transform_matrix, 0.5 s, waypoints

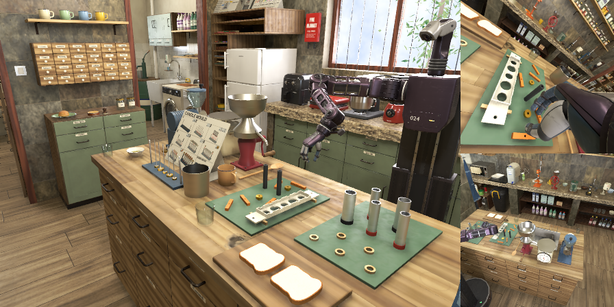R 457 -317 1063, 0 0 -100, 82 -58 0, 22, tips 13 22 104, 20 56 105, 5 57 105, -9 33 55, -18 33 50. Base. Camera 1618 302 1537, -69 -64 -33, -68 73 -1
matrix: 0.576 0.818 -0.001 0.457 0.818 -0.576 0.004 -0.317 0.003 -0.003 -1.000 1.063; gripper: 0.022; thumb: 0.013 0.022 0.104; index: 0.020 0.056 0.105; middle: 0.005 0.057 0.105; ring: -0.009 0.033 0.055; little: -0.018 0.033 0.050
base: 0.000 0.000 0.000

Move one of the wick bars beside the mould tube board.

matrix: 0.955 0.298 0.000 0.485 0.298 -0.955 0.002 -0.448 0.001 -0.002 -1.000 0.957; gripper: 0.021; thumb: 0.013 0.022 0.105; index: 0.020 0.057 0.106; middle: 0.005 0.056 0.106; ring: -0.008 0.034 0.055
